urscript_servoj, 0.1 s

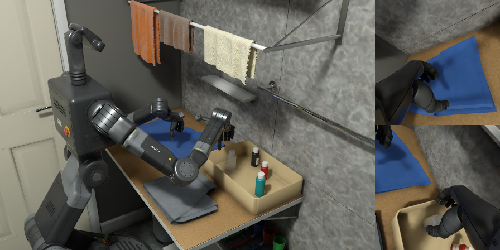R joints 40 42 -25 95 63 -75 -13, 532 -255 952, 4 3 -100, 79 62 5, 62, tips 15 8 124, 21 85 125, 4 85 125, -13 86 121, -27 87 109. L joints 37 -2 -52 101 -13 -115 67, 450 -6 917, 5 2 -100, -91 -42 -5, 62, tips 15 -8 125, 21 -86 125, 4 -85 125, -13 -86 121, -28 -87 109. Torso joints 332. Base. Camera -437 -1345 1806, 51 72 -46, 81 -58 -1
servoj([0.7020, 0.7381, -0.4381, 1.6602, 1.1057, -1.3051, -0.2341]) # right
rq_move(92) # right
set_thumb([0.015, 0.008, 0.124]) # right
set_index([0.021, 0.085, 0.125]) # right
set_middle([0.004, 0.085, 0.125]) # right
set_ring([-0.013, 0.086, 0.121]) # right
set_little([-0.027, 0.087, 0.109]) # right
servoj([0.6510, -0.0420, -0.9000, 1.7690, -0.2269, -2.0014, 1.1740]) # left
rq_move(91) # left
set_thumb([0.015, -0.008, 0.125]) # left
set_index([0.021, -0.086, 0.125]) # left
set_middle([0.004, -0.085, 0.125]) # left
set_ring([-0.013, -0.086, 0.121]) # left
set_little([-0.028, -0.087, 0.109]) # left
set_torso([0.332])
set_base([0.000, 0.000, 0.0000])

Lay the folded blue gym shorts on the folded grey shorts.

servoj([0.7032, 0.7368, -0.4389, 1.6569, 1.1056, -1.3051, -0.2358]) # right
rq_move(91) # right
servoj([0.6524, -0.0428, -0.8989, 1.7660, -0.2262, -1.9999, 1.1734]) # left
rq_move(90) # left
set_base([-0.007, -0.019, 0.0879])
